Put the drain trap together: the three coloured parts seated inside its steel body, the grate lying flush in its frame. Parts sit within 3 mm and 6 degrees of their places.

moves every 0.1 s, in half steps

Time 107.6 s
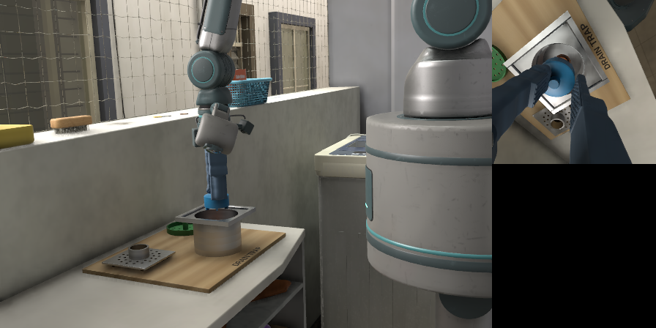C510 R483562526500600498522498402031e516410515

R500498498
hold
hold
R500516498
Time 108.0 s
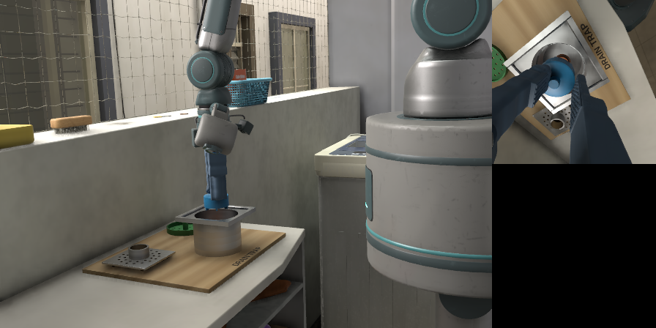C510 R483562526501600498522498402031e516410515

R501536496
R501554496500500502500
R500560498
R504560501
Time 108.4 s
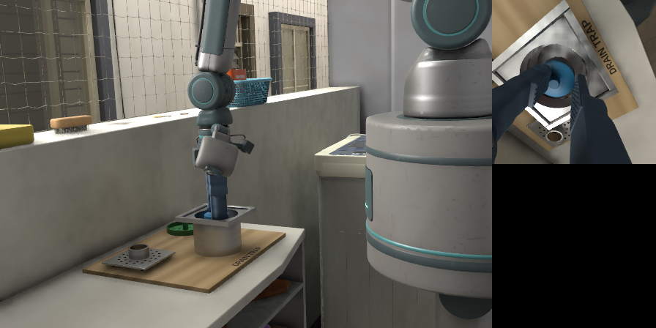C510 R483574526500600498522498402031e510418516

R504552501
R502536498
R500522498
R502510498
